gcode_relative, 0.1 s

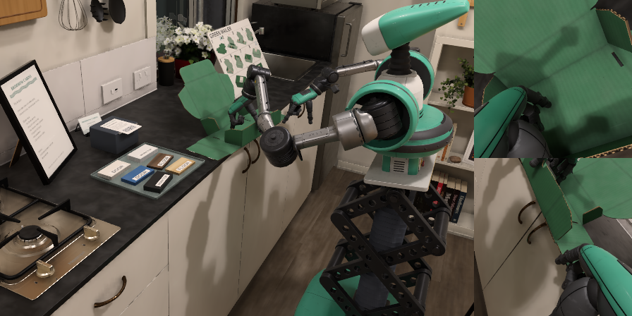R 420 -227 891, 7 7 -100, 74 66 10, 71, tips 15 -12 123, 16 104 124, 6 44 74, -10 41 66, -22 39 60. L 527 45 932, -31 -3 -95, -95 -6 31, 67, tips 16 9 122, 16 -102 125, 6 -44 74, -10 -40 66, -21 -39 60. Base. Camera -107 1498 1631, 37 -81 -46, -90 -44 6

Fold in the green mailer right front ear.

T1 G91 G1 X2.6 Y-1.7 Z0.1 A0.0 B0.0 C0.0 S72.6
T2 G91 G1 X-1.2 Y-0.9 Z0.0 A0.0 B0.0 C1.1 S51.8
